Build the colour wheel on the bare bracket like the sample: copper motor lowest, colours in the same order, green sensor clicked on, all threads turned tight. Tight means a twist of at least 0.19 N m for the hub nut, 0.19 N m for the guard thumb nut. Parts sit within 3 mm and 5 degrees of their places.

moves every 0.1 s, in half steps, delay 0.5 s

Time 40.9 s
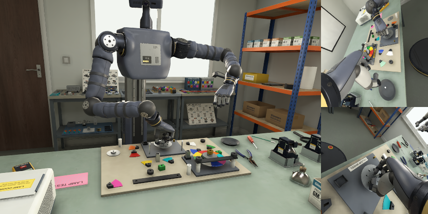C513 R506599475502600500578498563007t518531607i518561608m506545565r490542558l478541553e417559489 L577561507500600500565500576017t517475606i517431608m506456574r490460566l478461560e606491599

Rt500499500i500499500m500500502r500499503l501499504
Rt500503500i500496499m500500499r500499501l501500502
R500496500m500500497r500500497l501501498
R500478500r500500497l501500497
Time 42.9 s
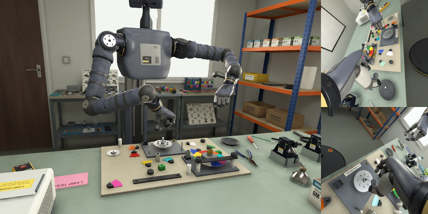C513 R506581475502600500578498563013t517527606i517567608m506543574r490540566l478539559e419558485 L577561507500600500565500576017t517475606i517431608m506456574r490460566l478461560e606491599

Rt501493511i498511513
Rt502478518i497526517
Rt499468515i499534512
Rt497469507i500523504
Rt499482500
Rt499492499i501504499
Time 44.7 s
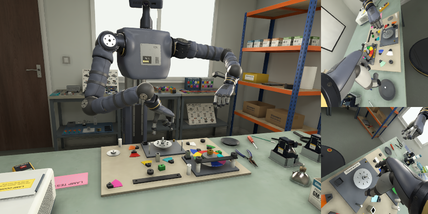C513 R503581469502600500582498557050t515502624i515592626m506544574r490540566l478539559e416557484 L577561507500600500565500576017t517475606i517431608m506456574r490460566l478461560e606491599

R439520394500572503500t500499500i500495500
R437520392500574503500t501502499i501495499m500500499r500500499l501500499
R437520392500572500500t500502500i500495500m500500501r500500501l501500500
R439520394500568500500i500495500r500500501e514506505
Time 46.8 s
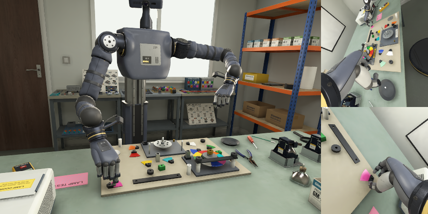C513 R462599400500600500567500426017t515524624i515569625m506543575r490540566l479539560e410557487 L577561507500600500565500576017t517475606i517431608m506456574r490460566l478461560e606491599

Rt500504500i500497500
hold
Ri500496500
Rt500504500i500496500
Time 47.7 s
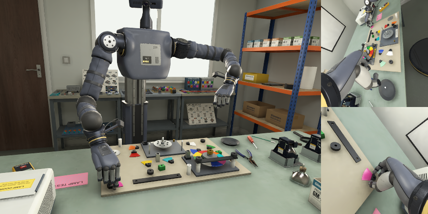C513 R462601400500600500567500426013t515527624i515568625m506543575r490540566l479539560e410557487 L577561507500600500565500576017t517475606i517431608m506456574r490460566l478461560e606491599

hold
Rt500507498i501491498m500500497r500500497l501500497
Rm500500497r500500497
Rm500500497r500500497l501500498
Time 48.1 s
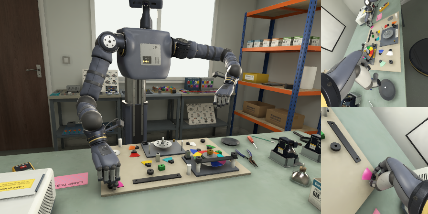C513 R462601400500600500567500426010t515530625i515567626m506543574r490540566l479539560e410557487 L577561507500600500565500576017t517475606i517431608m506456574r490460566l478461560e606491599

Rm500500497r500500497l500500498
hold
Rm500500497r500501498l500501498
hold
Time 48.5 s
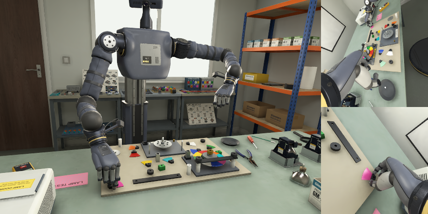C513 R462601400500600500567500426009t515530624i515565626m507543571r490540563l479539557e410557487 L577561507500600500565500576017t517475606i517431608m506456574r490460566l478461560e606491599

R498496504
R500478507
R507464520500498500500t501505499i501494499r500501500
R520466550500496500500m500500501
R529478576501494502500l500500501
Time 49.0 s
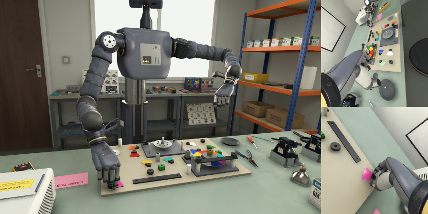C513 R462601400500600500567500426009t515531624i515566626m507544567r490540560l479540554e410557487 L577561507500600500565500576017t517475606i517431608m506456574r490460566l478461560e606491599

R532492583501494502500m500500502r500500501e499518556
R529504573500496500500
R520516550500496500500
R509520526
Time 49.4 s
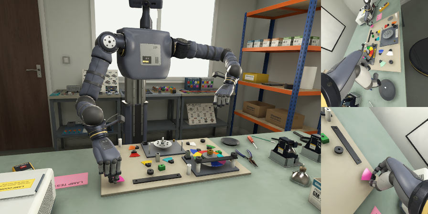C513 R463596403500600500568500426009t515530624i515565626m507544566r490541559l479541554e409557488 L577561507500600500565500576017t517475606i517431608m506456574r490460566l478461560e606491599

R503514508
hold
hold
hold
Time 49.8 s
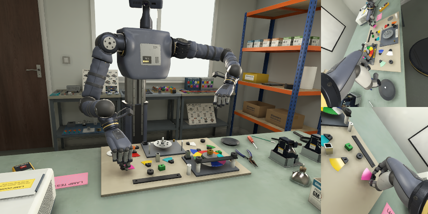C513 R470595420499600500570500429009t515530624i515565626m507543568r490541560l478541555e408561499 L577560507500600500565500576017t517475606i517431608m506456574r490460566l478461560e606491599

R499508498504500495500
R498518497506500491500
R499516498505500494500
R500510500t500504499i501496499
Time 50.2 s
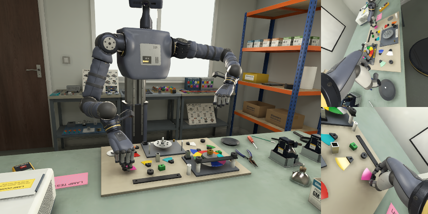C513 R470598421499600500571500429009t515530624i515565626m507543568r490541560l478541555e408561502 L577561507500600500565500576017t517475606i517431608m506456574r490460566l478461560e606491599

R500504500t500501500i500498500
R500502500t500499500i500501500
Rt500498500i500502500
Rt500497500i500503500
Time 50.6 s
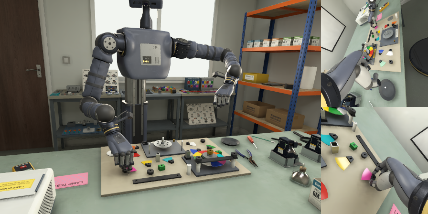C513 R470600421503600503571500429009t515530624i515565626m507543568r490541560l478541555e408561501 L577561507500600500565500576017t517475606i517431608m506456574r490460566l478461560e606491599

Rt500496500i500504500
Rt500496500m500500502r500500502l500500502
Ri500502499m500499503l501499503
Ri500500499m500499504l501498503
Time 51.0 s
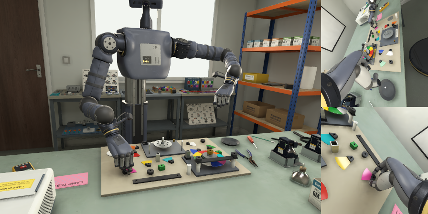C513 R470601421504600503571500429011t515529625i515566626m507543568r490541560l478541555e408561501 L577561507500600500565500576017t517475606i517431608m506456574r490460566l478461560e606491599

Rm499500504r500500502l500499503
Rl500500502
Rr499500502
Rm500501501r499500502
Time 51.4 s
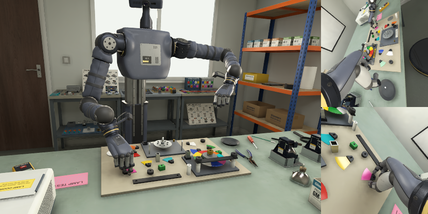C513 R470601421504600503571500429017t515525625i515570626m507543569r490541561l478540556e408561501 L577561507500600500565500576017t517475606i517431608m506456574r490460566l478461560e606491599

hold
Rr500499501
R500498500500498500500r500499501
R502484503500488500500
R506470505498474501500
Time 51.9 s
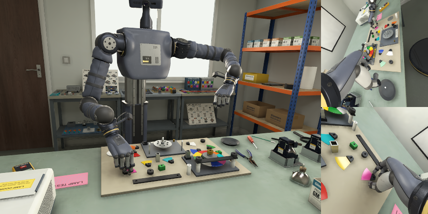C513 R470601421504600503571500429018t515524624i515570625m506543573r490541564l479539559e408561501 L577561507500600500565500576017t517475606i517431608m506456574r490460566l478461560e606491599

R521468515498452501500
R539474526498432501500
R557484540498420501500e503480443
R570492550497414500500e525486447
R568500552497418500500
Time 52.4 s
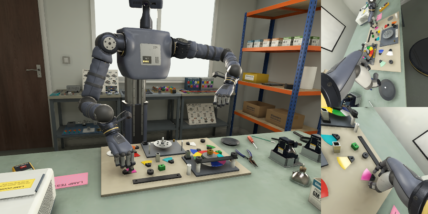C513 R471599422503600503575500434018t515524624i515570625m506544574r490540566l479539559e407561500 L577561507500600500565500576017t517475606i517431608m506456574r490460566l478461560e606491599

R558508544497426500500
R537514527499444498500
R517516512499464498500
R505510504500484500500
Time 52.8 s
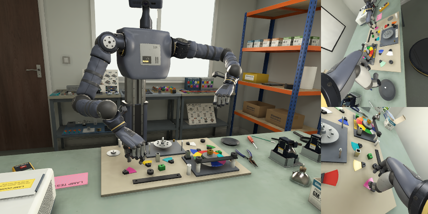C513 R482594430500600502599500488018t515524624i515570625m506544574r490540566l479539559e406556487 L577560507500600500565500576017t517475606i517431608m506456574r490460566l478461560e606491599

hold
hold
hold
R500512500
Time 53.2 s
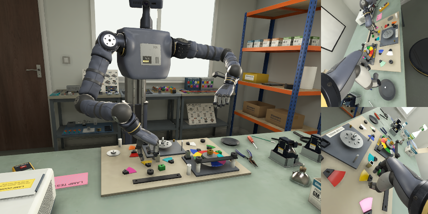C513 R491597436500600500595500531018t515524624i515570625m506544574r490540566l479539559e412554479 L577561507500600500565500576017t517475606i517431608m506456574r490460566l478461560e606491599

R498524501
R498524501499500498500
R500516500
hold
hold
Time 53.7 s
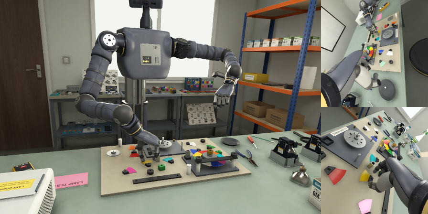C513 R491597436500600500595500532018t515524624i515570625m506544574r490540566l479539559e413553479 L577561507500600500565500576017t517475606i517431608m506456574r490460566l478461560e606491599

Rt500505500i500496500
hold
Rt500506500i500495500
Rt500507500i500495500
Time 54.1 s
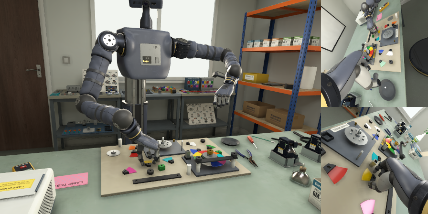C513 R491601436500600500595500532018t515524624i515570625m506544574r490540566l479539559e413554480 L577561507500600500565500576017t517475606i517431608m506456574r490460566l478461560e606491599

Ri500495500
Rt500507499i500495500
Rt500506498i500498499
Rt501510497i501495498m500500498r500500498l500500498
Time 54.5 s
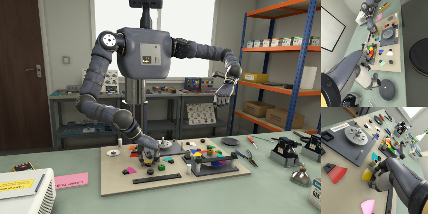C513 R491601436500600500595500532014t515526625i515567625m506544574r490540566l479539559e413554480 L577561507500600500565500576017t517475606i517431608m506456574r490460566l478461560e606491599

Rm500500497r500500497
Ri501494498l501500497
Rt500506499i500494499m500500497r500500497
Rt500505499i500495499m500500497l501501498
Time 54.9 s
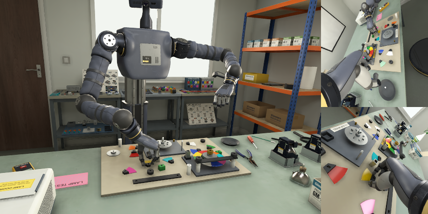C513 R491601436500600499595500532012t515527625i515564626m506544574r490540566l479539559e413554480 L577561507500600500565500576017t517475606i517431608m506456574r490460566l478461560e606491599

Rm500500497r500501498l500501498
hold
hold
R500478500
R500454503500498500500
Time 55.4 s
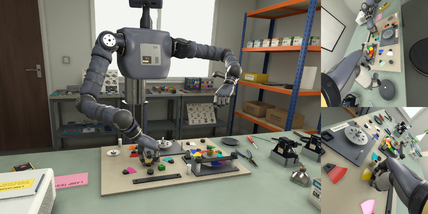C513 R491601436500600500595500532010t515529624i515564625m506544570r490540562l479540556e413554480 L577561507500600500565500576017t517475606i517431608m506456574r490460566l478461560e606491599

R503430518500482500500
R507420542500464500500
R513436575500454500500
R519464603500448500500
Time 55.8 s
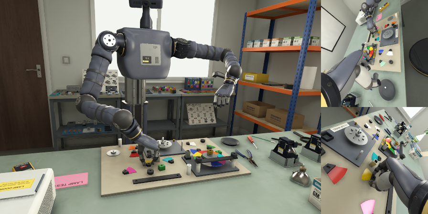C513 R491600436500600500595500532010t515529625i515564625m506544568r490541561l479541555e413554480 L577561507500600500565500576017t517475606i517431608m506456574r490460566l478461560e606491599

R523486618500450500500e516514515
R521498619502454499500e521518522
R519512610503456500500
R516522595501460502500
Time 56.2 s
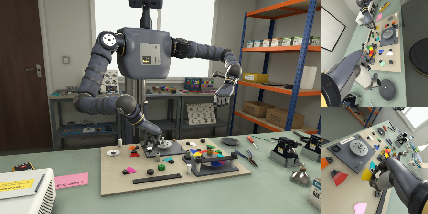C513 R493585445500600499585500553010t515529625i515564625m506544568r490541561l478541555e412551476 L577561507500600500565500576017t517475606i517431608m506456574r490460566l478461560e606491599

R511532562500470500500
R507536530502480499500
R502524509502490499500
hold
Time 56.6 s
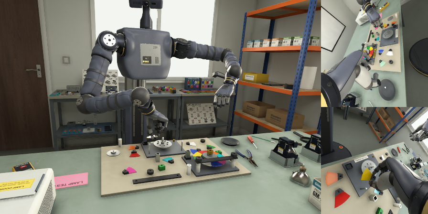C513 R497584467501600499564500577010t515529625i515564625m506544568r490541561l478541555e414554479 L577561507500600500565500576017t517475606i517431608m506456574r490460566l478461560e606491599

hold
hold
R500502500502500503500
R499504498504498505500
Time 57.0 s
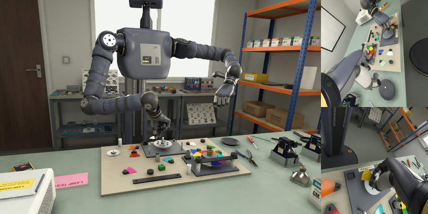C513 R499590479501600500547500588010t515529625i515564625m506544568r490541561l478541555e418556481 L577561507500600500565500576017t517475606i517431608m506456574r490460566l478461560e606491599

R500504497504498505500
R500504497504500505500
R500502500
hold
hold
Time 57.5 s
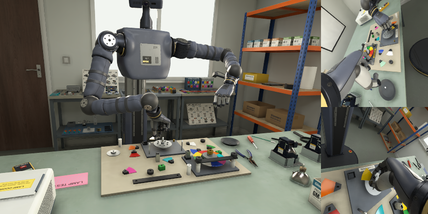C513 R499591479500600501547499588010t515529625i515564625m506544568r490541561l478541555e419556481 L577561507500600500565500576017t517475606i517431608m506456574r490460566l478461560e606491599

hold
R500500500498500501500
R500500500500498503500
R500502500
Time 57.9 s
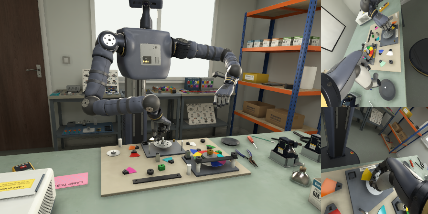C513 R499592479497600503546499589010t515529625i515564625m506544568r490541561l478541555e420556480 L577561507500600500565500576017t517475606i517431608m506456574r490460566l478461560e606491599

R500508500
R500510500
R498508501
R498506501
R499504498
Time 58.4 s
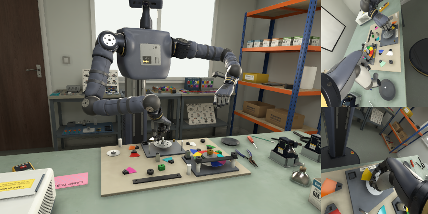C513 R498592479496600502546500589010t515529625i515564625m506544568r490541561l478541555e420556480 L577561507500600500565500576017t517475606i517431608m506456574r490460566l478461560e606491599

hold
hold
hold
Rt500503499i500497499
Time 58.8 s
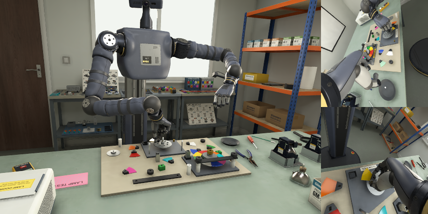C513 R498593479496600503546500589010t515529625i515564625m506544568r490541561l478541555e420556481 L577561507500600500565500576017t517475606i517431608m506456574r490460566l478461560e606491599

Rt500499500i500499500
Rt500498500i500502500
Rt500497500i500503500
Ri500503500
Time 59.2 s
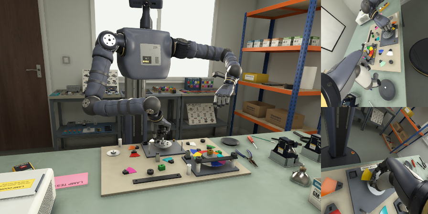C513 R498594479496600502546500589010t515529625i515564625m506544568r490541561l478541555e420556480 L577561507500600500565500576017t517475606i517431608m506456574r490460566l478461560e606491599

Rm500500501r500500501l500500501
Rm500500502r500500502l500499502
Rl501498503
R496492501m500500502r500500502l501499503
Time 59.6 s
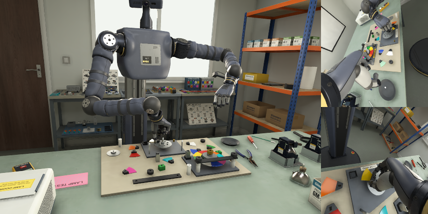C513 R498594479496600502546500589013t515527625i515565625m506544568r490541561l478541555e420556480 L577561507500600500565500576017t517475606i517431608m506456574r490460566l478461560e606491599

R487478500500498500500m500500502r500500502
R462478493499488498500t501498500i500502500m500500502r500500502l500500502
R428488486498476497500m500500502r500500502
R405502483498464497500t500499500m500500502e427466472
R401516484499454496500m500500502e430460470
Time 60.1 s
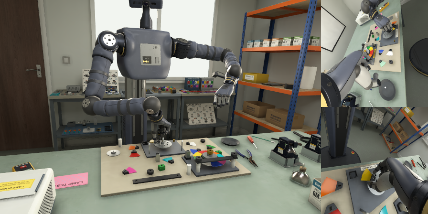C513 R498594479496600502546500589015t515525624i515568625m506544570r490541563l479539557e420556480 L577561507500600500565500576017t517475606i517431608m506456574r490460566l478461560e606491599

R420526487500454497500m500500502
R455532493502466499500
R483528498500480500500
R496514498
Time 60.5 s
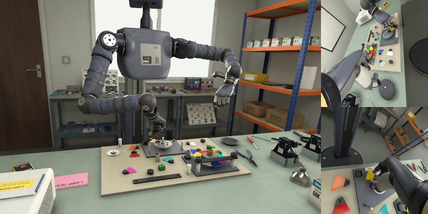C513 R490590477497600501537500593017t515524624i515569626m506544572r490541565l479539559e413554479 L578561507500600500565500576017t517475606i517431608m506456574r490460566l478461560e606491599

hold
R500500500500500500500
hold
R500506500
